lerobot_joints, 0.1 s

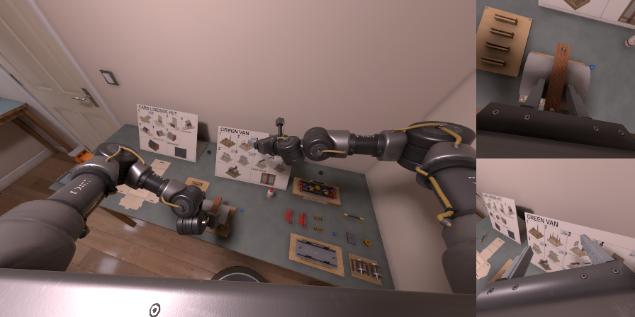R joints 81 31 -104 108 -17 -50 -73, 644 -73 329, 78 36 -50, 42 -91 0, 94. L joints 67 21 -122 120 -53 -67 -17, 393 134 103, 48 -12 -87, -24 -97 0, 42. Torso joints 934. Base. Camera 128 4 806, 64 3 -76, 4 -100 0
{"right_j1.pos": 81.2, "right_j2.pos": 31.0, "right_j3.pos": -103.6, "right_j4.pos": 108.2, "right_j5.pos": -17.5, "right_j6.pos": -50.4, "right_j7.pos": -72.6, "right_grip.pos": 85, "left_j1.pos": 67.2, "left_j2.pos": 21.2, "left_j3.pos": -121.8, "left_j4.pos": 119.6, "left_j5.pos": -53.2, "left_j6.pos": -67.0, "left_j7.pos": -17.0, "left_grip.pos": 39, "t1.pos": 934.1, "forward.pos": 0.0, "left.pos": 0.0, "turn_left.pos": 0.0}

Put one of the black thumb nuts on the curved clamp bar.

{"right_j1.pos": 81.2, "right_j2.pos": 31.0, "right_j3.pos": -103.6, "right_j4.pos": 108.2, "right_j5.pos": -17.4, "right_j6.pos": -50.4, "right_j7.pos": -72.6, "right_grip.pos": 85, "left_j1.pos": 67.4, "left_j2.pos": 20.8, "left_j3.pos": -120.9, "left_j4.pos": 120.5, "left_j5.pos": -57.0, "left_j6.pos": -67.0, "left_j7.pos": -13.6, "left_grip.pos": 39, "t1.pos": 934.2, "forward.pos": 0.0, "left.pos": 0.0, "turn_left.pos": 0.0}
